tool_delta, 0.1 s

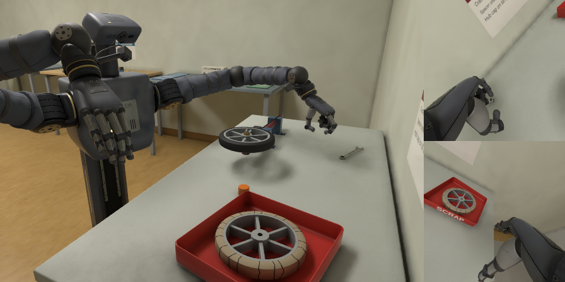R -196 212 547, 0 100 0, 66 0 -75, 96, tips 15 -12 123, 21 106 124, 4 106 125, -13 107 122, -28 104 102. L 384 340 1000, 3 100 -3, -72 4 69, 20, tips 17 -23 107, 17 -71 108, 7 -44 74, -10 -40 66, -21 -39 59. Base. Camera 434, 0 35 94, 100 0 0

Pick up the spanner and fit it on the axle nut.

R500500500500500500500t500500500i500500500r500500500l500500500 L460472520501500502499t500500500i500500500m500500500r500500500l499500500 B500500500
